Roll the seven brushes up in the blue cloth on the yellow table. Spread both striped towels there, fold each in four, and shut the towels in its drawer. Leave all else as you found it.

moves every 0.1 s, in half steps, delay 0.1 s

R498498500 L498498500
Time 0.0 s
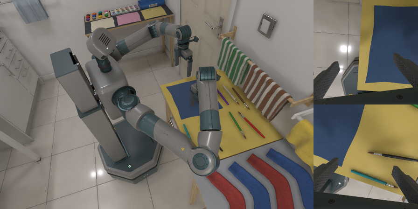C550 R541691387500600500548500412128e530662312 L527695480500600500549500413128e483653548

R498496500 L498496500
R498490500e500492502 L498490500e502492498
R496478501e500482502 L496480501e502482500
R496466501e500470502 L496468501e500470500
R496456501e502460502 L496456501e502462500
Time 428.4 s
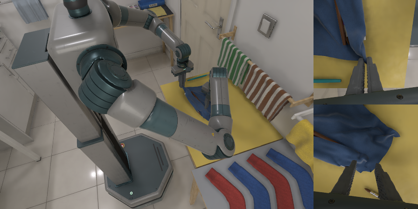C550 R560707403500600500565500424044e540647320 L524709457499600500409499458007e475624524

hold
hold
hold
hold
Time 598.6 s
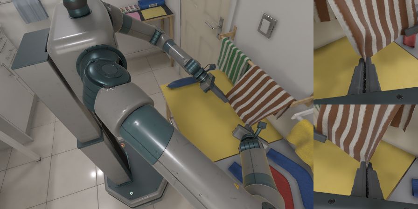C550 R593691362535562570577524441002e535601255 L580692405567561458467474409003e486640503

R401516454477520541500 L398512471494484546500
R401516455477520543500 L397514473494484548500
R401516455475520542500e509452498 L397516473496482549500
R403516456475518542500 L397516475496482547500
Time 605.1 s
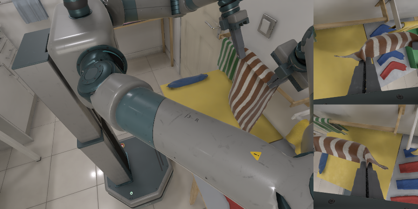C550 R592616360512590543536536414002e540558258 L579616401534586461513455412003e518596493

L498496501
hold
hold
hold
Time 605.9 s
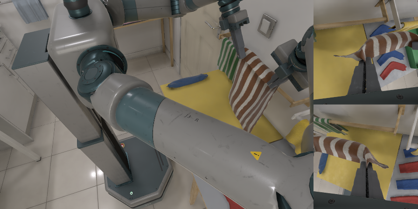C550 R592616360512590543536536414002e540558258 L579616401534586461513455412003e518596493

hold
hold
L497498503501500498500
hold
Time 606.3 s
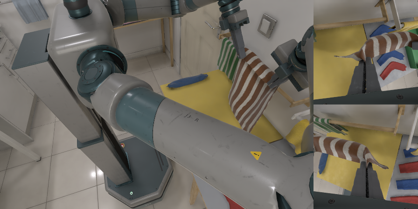C550 R592616360512590543536536414002e540558258 L579616401534586461513455412003e518596493

hold
hold
hold
hold
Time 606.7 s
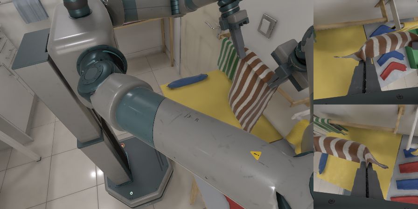C550 R592616360512590543536536414002e540558258 L579616401535585461513455412003e518596493

hold
hold
hold
hold
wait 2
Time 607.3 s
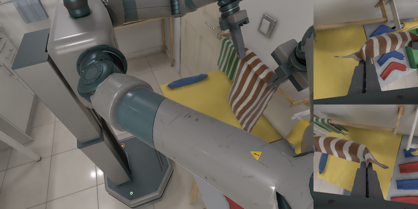C550 R592616360512590543536536414002e540558258 L579616401535585461513455412003e518596493

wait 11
R505502504 L505500504
R513506504 L513504506
R523510507 L522510509
R531516509 L530516511
R534522510 L534522512
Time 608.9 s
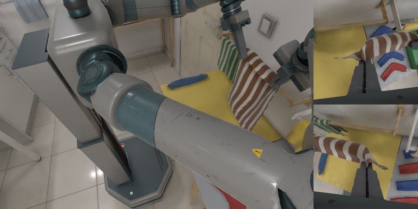C550 R594617360512590543536536414002e541558259 L582617401535586461513455412003e518596492

R536528511 L536528513
R537534509 L536534511
R535538508 L536540511
R535542508 L534544510
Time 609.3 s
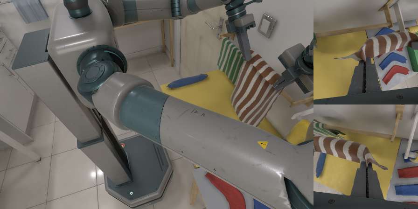C550 R600622362512590543536536414002e544560262 L588622403534586461513455412003e518598492

R531546507e522514525 L531548509
R527548506 L527550508
R521548506 L521550506
R515546505 L517546507
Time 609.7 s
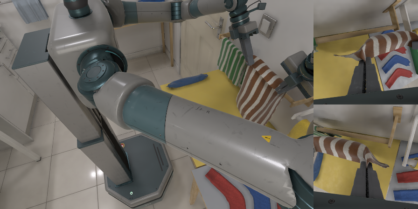C550 R606629363512590543536536414002e547562265 L593629404534586461513455412003e518602490

R511544503 L511542505
R508538502 L505538504e496516499
R502532501 L501532502
R500518500
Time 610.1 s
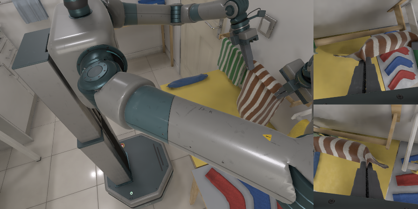C550 R608636364512590543536536414002e549566267 L595636404535586461513455412003e517605490

R498508501
L497502503
R496500501
R490504499 L491504502
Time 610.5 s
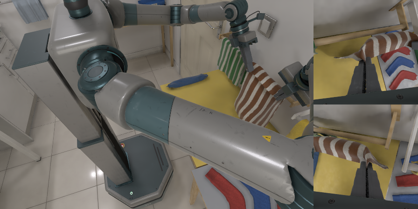C550 R608638364512590543536536414002e549567267 L595638404535585461513455412003e516606490

R484510497 L484510499
R475514494 L475516494
R467518492 L467520492
R460520488 L459522490
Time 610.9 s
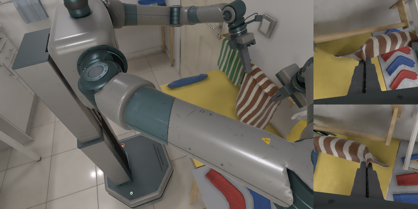C550 R605640363512590543536536414002e548568265 L593641404535585462513455412003e515608491

R455524489e487508481 L453522490
R450524487e484504478 L449524489
R448524486 L447524488
R444524485 L445524488
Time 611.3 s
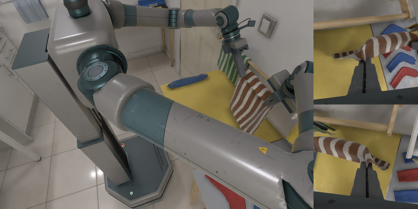C550 R600644361512590543536536414002e546569262 L587644402535585462513455412003e514611492

R444522485 L443522487
R444522485 L443522487
R446520486 L445520488
R450518487 L449518489
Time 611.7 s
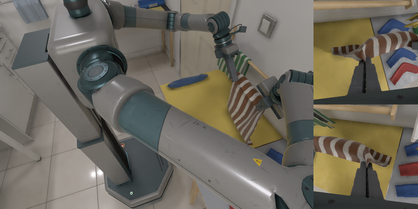C550 R591648359512590543536536414002e542570258 L579648400535585462513455412003e511615493

R453514488 L453516490
R459512490 L459512492
R465508492 L464508493
R476504495
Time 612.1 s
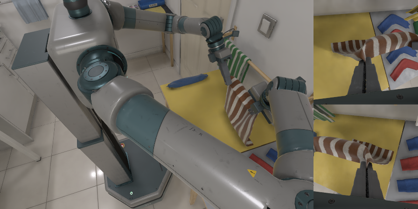C550 R585651357512590543536536414002e539572254 L572651398535585462513455412003e509619494

L485502500
hold
hold
hold
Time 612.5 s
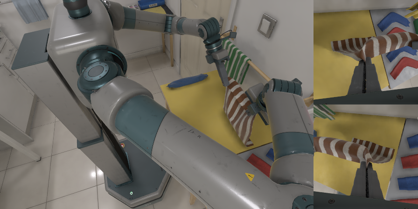C550 R583651356512590543536536414002e538572253 L570651397535585461513455412003e508620494

R496498499
hold
hold
hold
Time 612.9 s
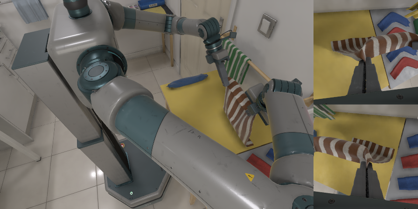C550 R583651356512590543536536414002e538572253 L570651397535585461513455412003e508620494

hold
R486504498 L484502499499500502500
R473510494499500502500 L472508496
R457516489499500504500e492502493 L457516491499500504500
R450520487498500506500 L449520489498500506500
R442526485498500508500 L441526487498498508500
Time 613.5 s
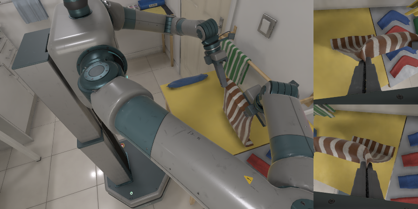C550 R580653355511590543536537414002e536573251 L567653396534586461513455412003e507621494

R436530483496500507500 L436530485498500508500
R432536482496500507500 L432534484498500508500
R429538481496500507500 L428538482496500507500
R423544479497500510500 L424544481495500509500e477538501
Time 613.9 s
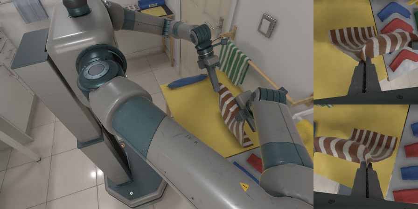C550 R571657353508591542534537414002e534574249 L558657394531586460515454413003e504625494

R420548476497500510500e480516483 L418548480497500510500
R417552477497500511500 L417552479497500511500
R415556477497500511500 L415556478497500511500
R413562476497500511500 L414560480497500511500
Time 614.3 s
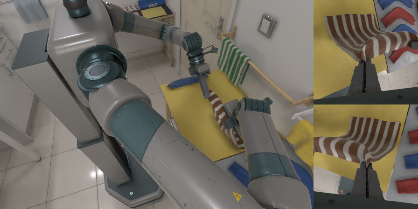C550 R559664349504591541533537413002e530577246 L547664390527587458517453414003e500632494

R413566476497500511500 L412564480497500511500
R413568476495500511500 L414568480497500511500
R414570474495500511500 L415572478497500511500
R416574475495500511500 L417574479495500511500
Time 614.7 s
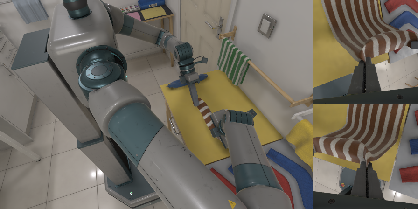C550 R547674345498592539531538413002e527580243 L534674386521587456520452415003e494640493

R420576476497500511500 L418576480495500511500
R421578476497502511500e499526502 L422576481497500511500e447546496
R425578477495502511500 L426576482497500511500e447542495
R429576479495500511500 L430576483497498510500e449540495
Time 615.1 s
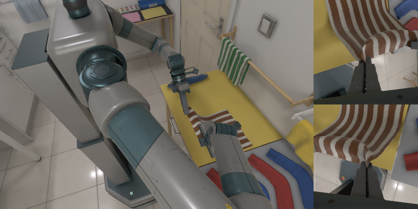C550 R535686342492592538528538412002e525585242 L522686383516587454523451416003e485649492

R434576482495500511500 L433576486497498510500
R440574484495500509500 L439576488497498510500
R444574483495500509500 L443574489497500510500
R448570484496500507500 L449570489497500510500
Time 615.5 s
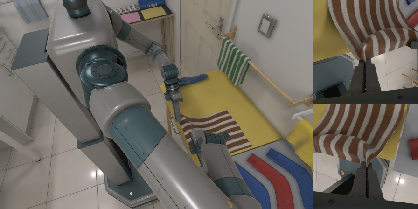C550 R525698339487593536526538411002e526590244 L511698380512587452526451417003e477655491

R454566486498500508500 L455566491498500508500
R460562488498500508500 L461562492498500508500
R466558490498500508500 L466558494498500506500
R471552491 L472552496498500506500
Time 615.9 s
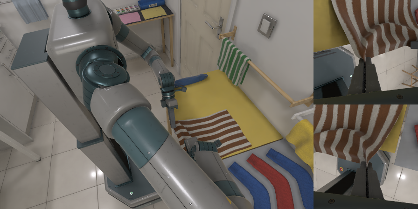C550 R518709336483592535525538411002e527595246 L504709377508587450528450418003e470660490

R477544493496502505500 L476546497
R483532495 L484532499499500504500
hold
R495506496498500499500
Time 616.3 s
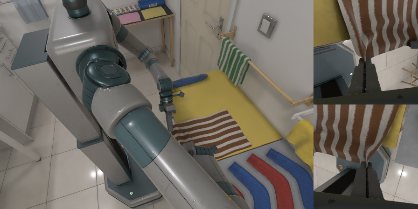C550 R514716335480592534523538410002e528600248 L501716376505586449529450418003e466662489

hold
hold
hold
R504500501 L505498506
R510500503 L510498507
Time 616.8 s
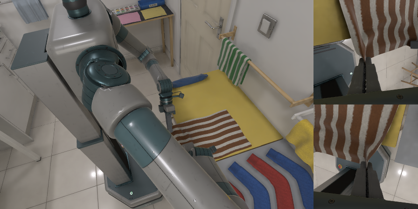C550 R513717335480592534523538410002e528600248 L500717376505586449529450418003e466663489

R517500505 L516498509
R521498506 L520500510
R525498508 L524500509e519488506
R527498508 L528500511e522486504
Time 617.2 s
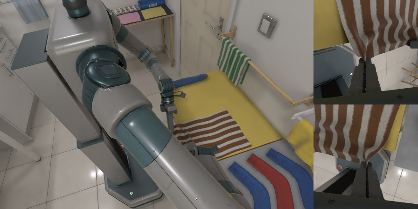C550 R516717336480592534523538410002e529600249 L503717377505586449529450418003e467662490

R531500509 L532498512e524486505
R533500510 L534498512e522486504
R534500510 L536498513e522486504
R536498511 L536498513
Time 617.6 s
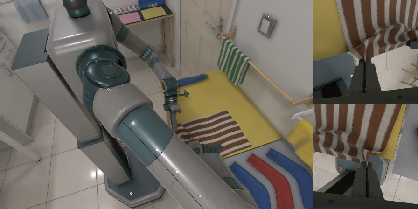C550 R520718337480592533523538410002e532600251 L507717378505586449529450418003e470660490

R536500511 L538498513
R534500510 L538498513
R534500510 L536498513
R534498510 L534498510
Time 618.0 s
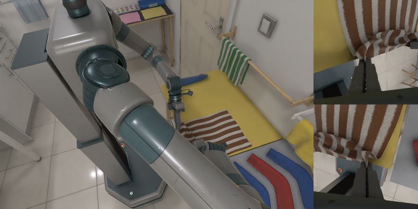C550 R526718339479592533523538410002e534599253 L513717380504586449529450418003e473658491

R531500507 L533498510
R527502506 L529498509
R525502508 L522498509
R519502506 L519498508
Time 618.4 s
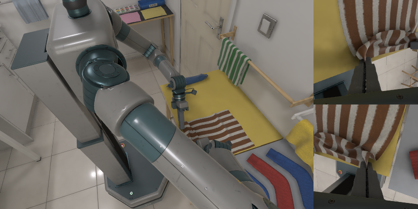C550 R531718340479592534523538410002e536599255 L518717381504586449529450418003e475657491

R515502505
L507498504
hold
hold
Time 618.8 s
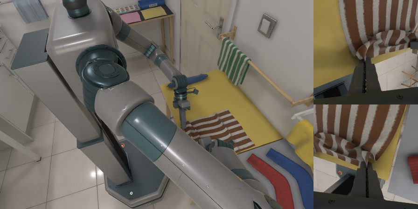C550 R533718341479592534523538410002e537599256 L520718382505586449529450418003e476656491

hold
R492498498 L490496499
R483494495 L482492497
R469492491 L468490495
R460492488 L461490492
R453492488 L453492490
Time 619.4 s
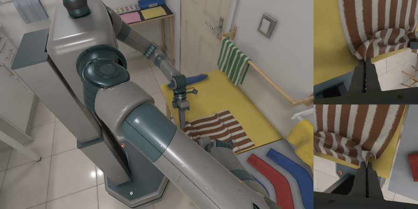C550 R531717341480592533523538410002e536599255 L518717381505586449529450418003e475657491

R453492488 L451494489
R457494489 L457496491
R464494489500500500514 L462496493500498500515e489506501
R474494490500500500508 L473496498500498500507e493502504
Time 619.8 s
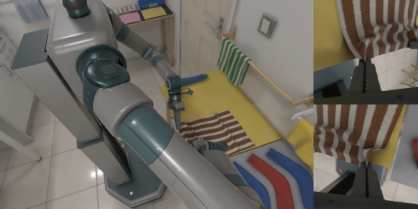C550 R525716339480592533523538410002e533599252 L511716379505586449529450418003e472659491

R484494489500500500511 L482494505500500500508
R493492489 L489492509
R497492489500500500511 L490492512500500500511
R499492489 L492492512
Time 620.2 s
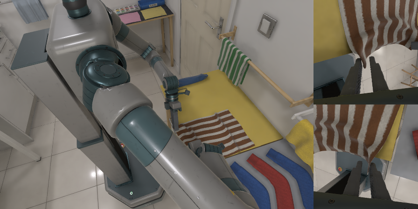C550 R522716337480592533523538410018e531598250 L508715379505586449530450418019e471659492

R500490487498500499500 L492492514
R503480478497500495500 L491482524507500498500
R505468468495500490500 L488468534514500496500
R511456464492500485500 L488456538519500493500
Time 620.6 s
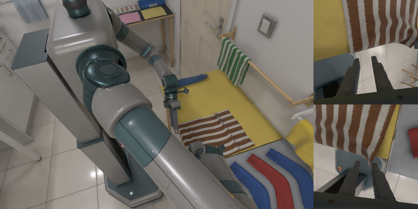C550 R522714334480592533523537410029e529597248 L507714382505586450530451418028e470658493

R515448465491500483500 L490448541521500492500
R517444470491502483500 L497446539522500490500
R520442477491502483500 L505442539524500490500
R526442483491502483500e477470479 L511442533523498492500
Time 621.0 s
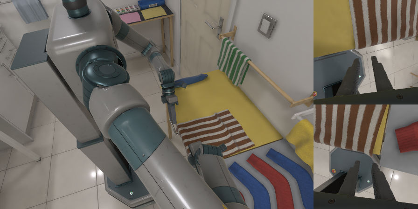C550 R524707329488595529526531409029e523592242 L506707388509591459528458413028e473656495

R528442490493500483503e484472485 L519442529523498492503
R534450498494500486500 L527450523519498493500
R539458508495500488496 L536458519514500494496
R549464517495502488500 L547464516512500493500
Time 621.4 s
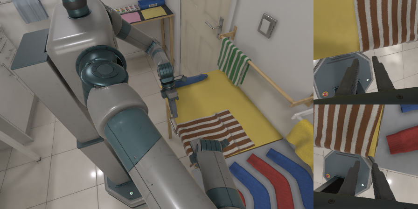C550 R529699326497597525528525407029e519588239 L508698392513595470527468409031e480652493

R558468522495502488494 L562468517511498493500e551466490
R571472528495502488500 L574474518511498491500
R580478532496502486497 L587478518513498491495
R591484538496502484500 L597484519514498489500
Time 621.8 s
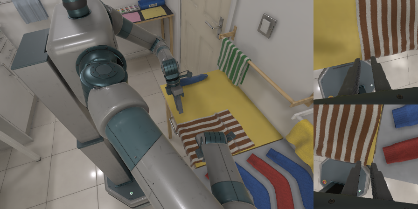C550 R537694329503597523528521406023e522587241 L517693395517596476527473408024e487648491

R599490540497502482496e557502546 L605490519516498490496
R606496544495502482500 L613496521516498488500
R611500546495502482497 L617500521516498488497
R615506549493502481500 L621508522517498486500e547464475
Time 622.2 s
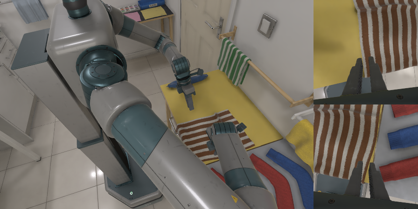C550 R552692335511597521529517406016e531587247 L533692398522596484526479406015e495642488

R617510550494502479497 L623512522517496486500
R615516549494502479500e563516569 L623518522517496486500
R613520549496502480500e558516570 L621520522517496486496
R610524546496502480500 L616524523517498486500
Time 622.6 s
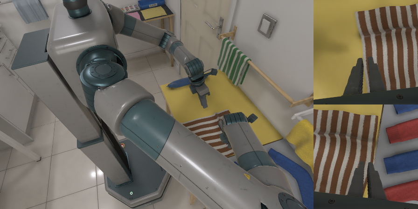C550 R573694344522596517530510405009e543590260 L555694401528596495527487405006e504636483

R606526544496502480500 L611528521517498486500
R599530540495502482500 L602532520516498488500
R591532538495502482491 L597532519514498488494
R580532532496502484500e532528560 L586532520514498489500e523490459
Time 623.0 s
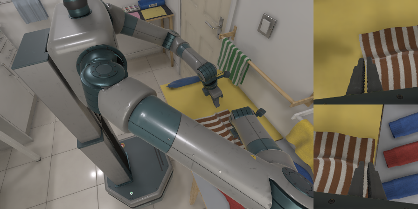C550 R588698350530594515529506405009e548593268 L570698404533594503527493404007e507635478

R573532528496500484500 L576532517512498489500e520492462
R562530523498500487500 L564532515511500491500e517494463
R551528518497500489500 L552528514509500492500e512498468
R532518512 L533518510e507500477
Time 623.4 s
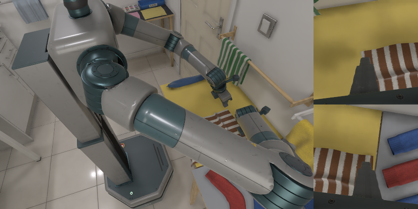C550 R600704354538592513529502404000e553597276 L583704407538592510528498404000e511633471

L517510507e504500487
hold
R499498502 L499500502
hold
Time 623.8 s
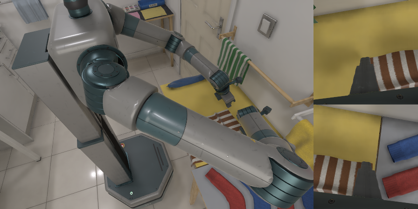C550 R604706356540591512529500404000e554599280 L588707408540591512528500404000e512633469

hold
R502510501 L500510500
R504524501 L502524501
R506540500 L504540499
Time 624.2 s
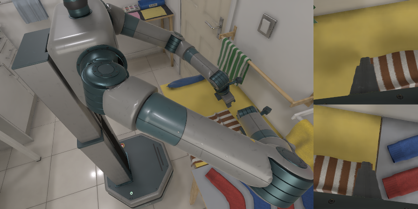C550 R605707356540591512529500404000e554599280 L588707408540591512528500404000e512633469

R508548500 L505548497
R510548501 L505550497
R508544500 L505544497
R506530500 L504528501
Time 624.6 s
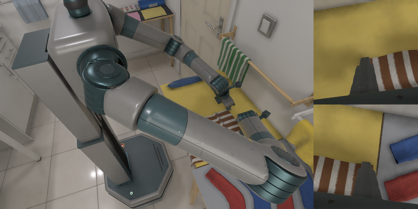C550 R606715356540591512529500404000e554604282 L589715408540591512528500404000e511636466

hold
hold
hold
hold
L498500499
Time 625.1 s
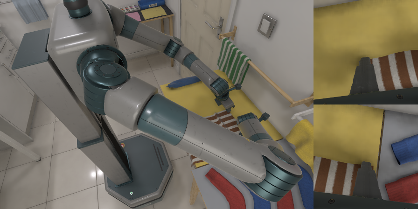C550 R607718356540591512529500404000e554606284 L590718408540591512528500404000e510638464

R498500501 L498504499
R498502501 L498506501
R498504501 L498508501
R498504501 L498508501
R498506501 L498510501
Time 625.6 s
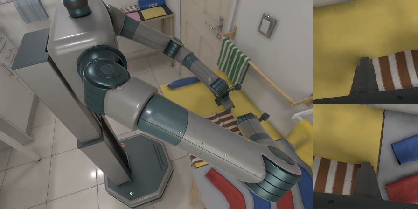C550 R607718356540591512529500404000e554607284 L590719408540591512528500404000e510638464

R502506501 L499512502
R506508502 L505510504
R511508503 L513508506
R517506507 L519508508
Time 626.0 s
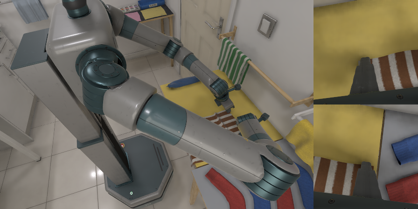C550 R607718356541590512529500404000e554607284 L590719408540591512528500404000e510638463

R522506509 L524506511
R527504508 L528506512
R529504509 L531506516
R533504510 L533506514
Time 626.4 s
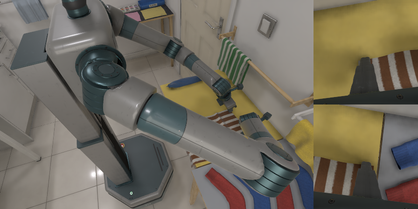C550 R610718357541591513529500404000e555607286 L593719408540591511528500404000e511637462

R534502512 L535506517
R536502513 L535506515
R536502513 L537506515
R538502513 L537506517
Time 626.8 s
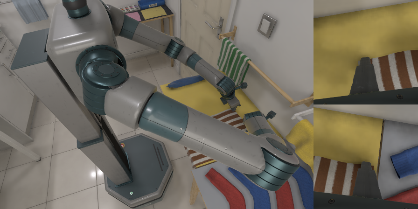C550 R615718358540591512529500404000e556607290 L599719410540591511528500404000e512636459

R536502513 L538506518
R536502513 L537504517
R534502512 L537504515
R534502512 L533504514
